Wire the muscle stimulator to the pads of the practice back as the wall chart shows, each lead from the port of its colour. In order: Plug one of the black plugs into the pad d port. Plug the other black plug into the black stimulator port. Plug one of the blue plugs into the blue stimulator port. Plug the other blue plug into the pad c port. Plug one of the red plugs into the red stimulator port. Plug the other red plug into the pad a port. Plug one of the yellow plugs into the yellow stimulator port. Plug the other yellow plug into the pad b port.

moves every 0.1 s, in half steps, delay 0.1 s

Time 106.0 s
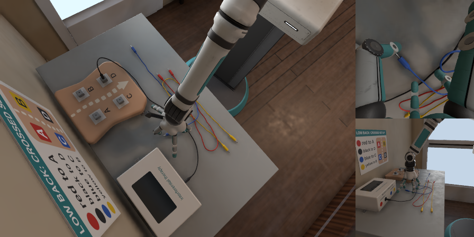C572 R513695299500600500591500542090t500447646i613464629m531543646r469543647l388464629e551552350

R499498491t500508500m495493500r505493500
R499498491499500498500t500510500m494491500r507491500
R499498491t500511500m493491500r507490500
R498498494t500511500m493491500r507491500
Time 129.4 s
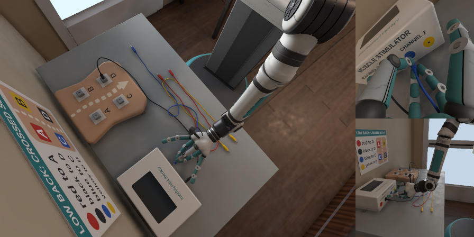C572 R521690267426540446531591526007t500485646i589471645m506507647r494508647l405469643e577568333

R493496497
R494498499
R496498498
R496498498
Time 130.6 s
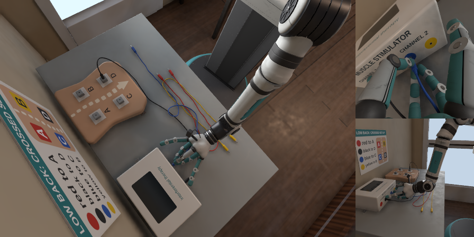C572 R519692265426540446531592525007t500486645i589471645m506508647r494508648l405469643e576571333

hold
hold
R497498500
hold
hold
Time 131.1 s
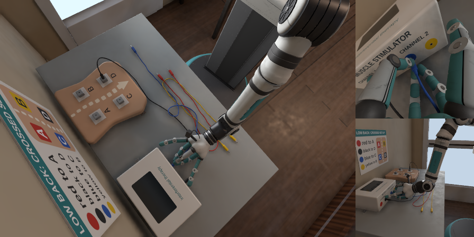C572 R519692264426540446531592525007t500486645i589471645m506508647r494509648l405469643e575571333

R498498501t500504498l495499497
R500498503t500502499i506498497m497497497r502496497l493498495
R500496503t500498500i513496492m502503498r498502498l488496491
Rt500495501i522493485m505507499r495507499l485495488
R501496504t500495502m505507500r495507499l485495488
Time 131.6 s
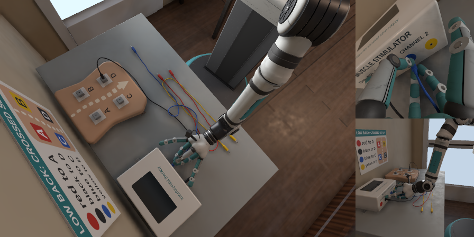C572 R519691264426540446531592525009t500486645i594469643m506509647r493509647l401468641e575571333

R502494506500498500500t500496502m505506501r496506500l490497491
R506494508498496504500t500498501i504499496m502503501l496499496
R510496510494494505500r499501500l497499497
R514496512492492506500l498499498
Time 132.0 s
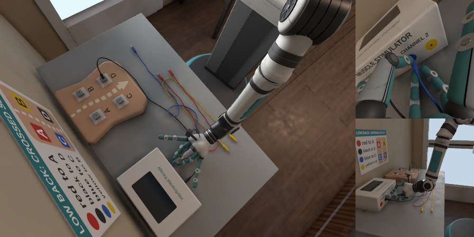C572 R519691265426539445530592526023t500480647i612464630m512516647r488516646l390464632e575570333

R514496512490492507500
R510496507l496499496
hold
hold
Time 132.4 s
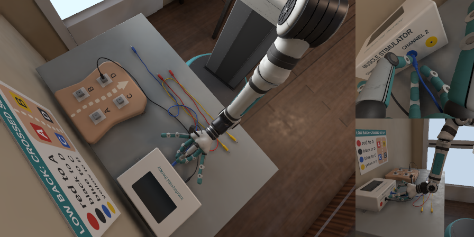C572 R522690267428533439525594522024t500480647i612464629m512516647r488516646l390464632e575571332

hold
R500500503t500504500m497497500r502498501l497499497
R498500501498502501500t500506500m497495500r503497501
R498500501m497495499r503496500
Rt500506499m497495499r504495499
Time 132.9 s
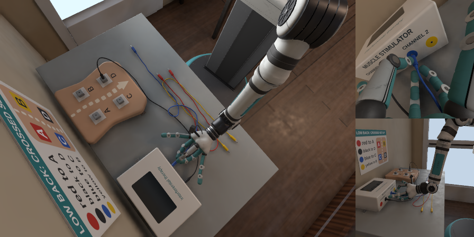C572 R522690266427532440525595521017t500484647i612464629m510513647r490514647l390464631e576572332

R500500503t500503499m498498499r502497499l498499498
Rt500506497i497501503m497496497r503495497l500500499
R501500502t500506497i495502505m496495497r503495497l504501503
R501500502i494502505l506502505
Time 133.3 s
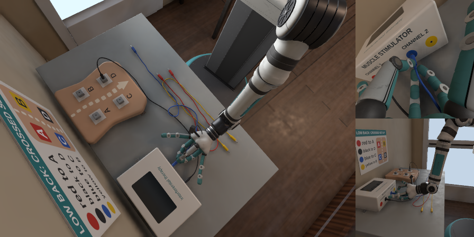C572 R522691266427532440525595521007t500490645i611464630m507509645r493510646l391464632e576573332

Ri494502505l506502505
Ri494502505
Ri494502504l502501501
Ri494502504
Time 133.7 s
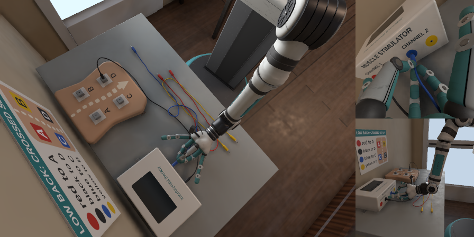C572 R522691266427532440525595521004t500491645i604466636m506508645r493509645l399467639e576573332

Ri493502504l501500501
R500498503t500503498i493502504l504501503
Ri493502504l505502503
R498498501i493502504l502501501
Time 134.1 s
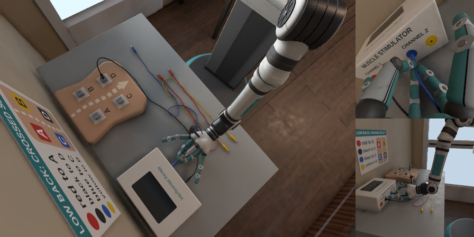C572 R522691266427532440525595521004t500491645i596469641m506508645r493509645l401468641e576573332

R497498500499498498500i494502503l499500499
R496498498l501500500
R494496499500500500500l503501502
R493496497l504501502
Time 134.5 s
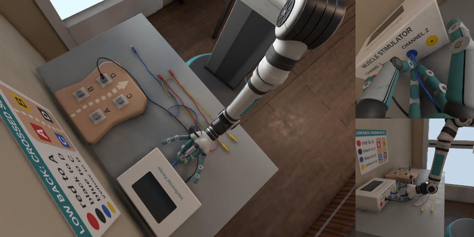C572 R522691266428533439525595521004t500492644i590471645m506508645r493509645l404469642e575573332

R492496496l504501502
R492496496
R492496496
R491496494l502501501
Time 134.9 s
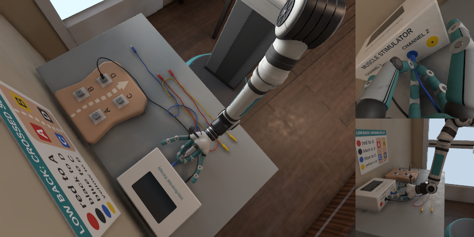C572 R521691266428533439525594521004t500493644i590471645m506509645r493509645l408470644e575573332

R488496494
R488498494
R488498494
R487496492
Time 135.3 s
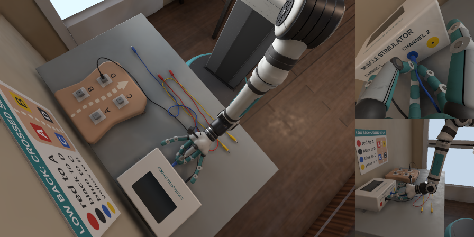C572 R521691265428533439525594521004t500494642i589471645m507510646r493510646l409471645e575573332

R486496491
hold
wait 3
R488496494
R487494492
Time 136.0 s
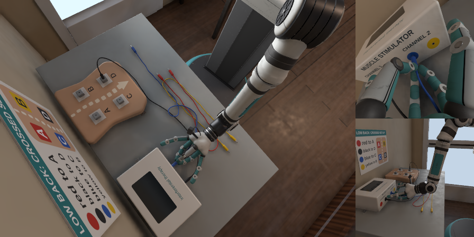C572 R521691265428533439525594521004t500496641i589471645m507510646r492511646l409471645e574573333

hold
R486494491
R485494489
R485494489
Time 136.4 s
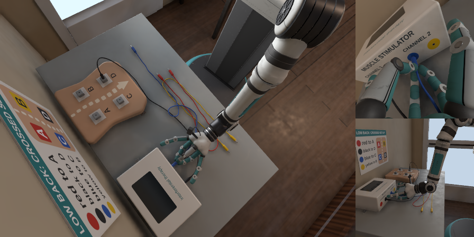C572 R520690265428533439525594522004t500497641i589471645m507511646r492511646l409471645e574573333

R486498491
R487496492
hold
hold
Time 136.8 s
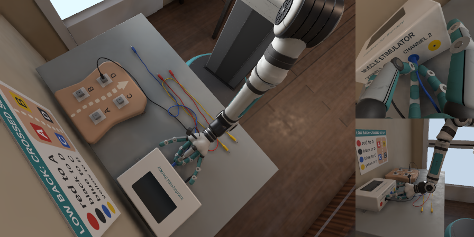C572 R520690264428533439525594522004t500497641i589471645m507511646r492511646l409471645e574573333

R493498497t500495503i502499499m498496498r503497498l499500499
R500498503t500484506i510496495m504505500r497505500l490497494
R501498504t500474505i516495490m510514500r490514500l483494489
R500496503t500479503i517494489m511515500r489516500l483494489
R502494506t500483501i514496490m510514501r490514501l488496491
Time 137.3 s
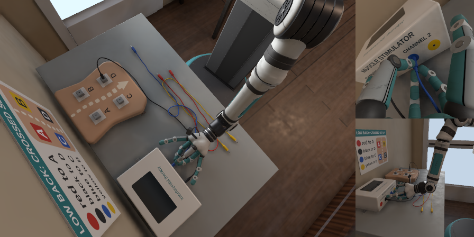C572 R520690264428533439525594521019t500483646i598468641m510514646r489514646l401468640e574573333

R504492505i510497492l492497493
R504492505l496499496
R504492505
R504492505l496499496
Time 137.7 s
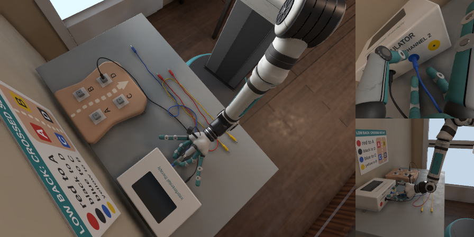C572 R520690265428533439525595521052t500466647i612464630m520527647r480527647l390464632e574572333

R502492503
R501488504
R501486504
R504482505
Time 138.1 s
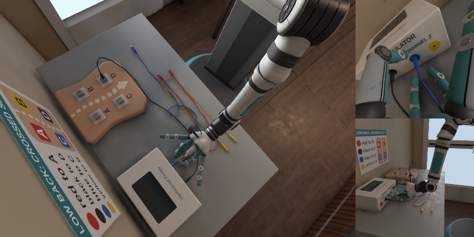C572 R521688265428533439525595521053t500466647i613463629m520528647r479528647l389464631e575570333

R504478505
R505466506
R508458511
R511452512
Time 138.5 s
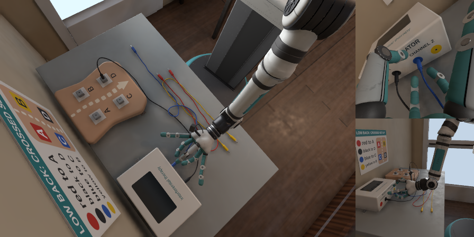C572 R522683266428533439525595521053t500466647i613463629m520528647r479528647l389464631e575565334

R513456511
R509466509
R505476506
hold
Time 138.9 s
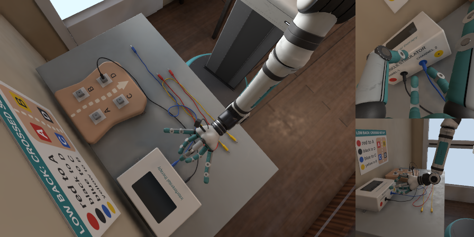C572 R524674268428533439525595521053t500466647i613463629m520528647r479528647l389464631e577556336

hold
R500498503
R500496503
R499496506
R500492520502500499500
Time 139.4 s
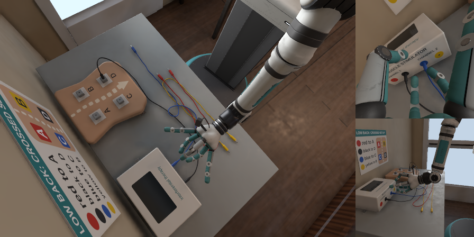C572 R524673268428533439525595521053t500466647i613463629m520528647r479528647l389464631e578555336

R499486540504502499500
R498478566512508499500
R497472588522516499500
R495470605530528500500
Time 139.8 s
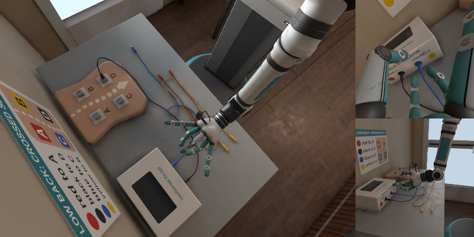C572 R524671276426536443526593525053t500466647i613463629m520528647r479528647l389464631e577550338

R490470616537536500500
R484474621540542493500
R476478621538546487500
R471480620531550482500
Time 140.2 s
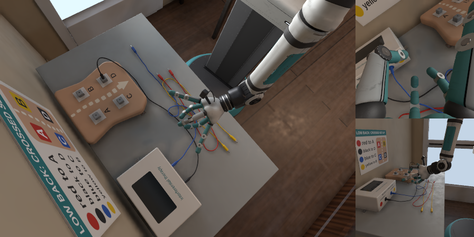C572 R521665301417548473535584540053t500466647i613463629m520528647r479528647l389464631e580536345

R468484619525552477500
R466488616518554470500
R464490610511556467500
R462490604504554468500
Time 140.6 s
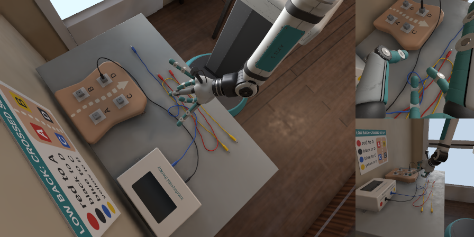C572 R515662328424563514563568536053t500466647i613463629m520528647r479528647l389464631e575527353

R462492601498554467500
R460494598491554467500
R458496595485554469500
R455498592480552472500
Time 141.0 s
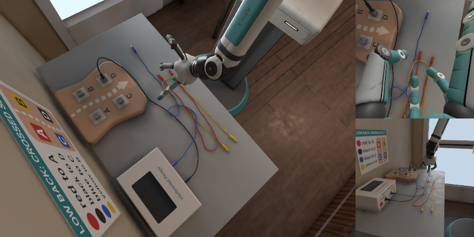C572 R507661351453580538587549505053t500466647i613463629m520528647r479528647l389464631e564521366

R453502591477552475500
R449506589475552479500
R445510587470550482500
R438518582466550487500
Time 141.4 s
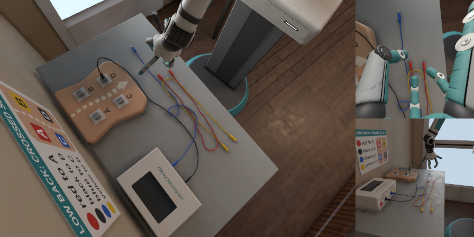C572 R497662370485592535588529463053t500466647i613463629m520528647r479528647l389464631e551519381

R430528578464548491500
R418540571465546496500
R414550565466542500500
R423558551475530503500
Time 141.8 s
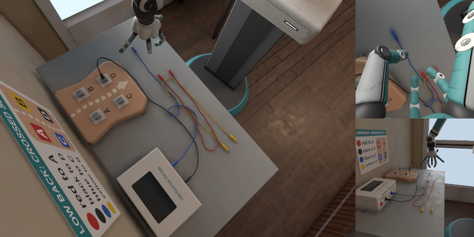C572 R482669386501599512569508428053t500466647i613463629m520528647r479528647l389464631e538524397

R438560537487520502500
R460550519494510502500
R480534507
R494516502
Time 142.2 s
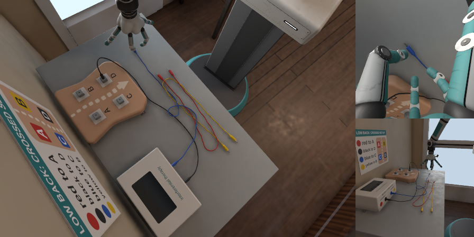C572 R468682394502600499556498417053t500466647i613463629m520528647r479528647l389464631e526536405

hold
hold
hold
hold
hold
